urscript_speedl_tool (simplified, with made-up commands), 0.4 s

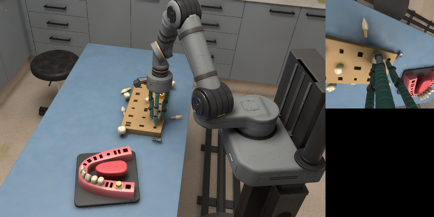R 25 962 1096, -2 99 -13, 79 -6 -61, 38. Base. Camera 1869, 3 64 77, 100 -5 0

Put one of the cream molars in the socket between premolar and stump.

speedl(in_tool([0.000, 0.000, 0.000, 0.00, 0.00, 0.00]), a=5)
rq_move(192)
set_base([0.000, 0.000, 0.000])
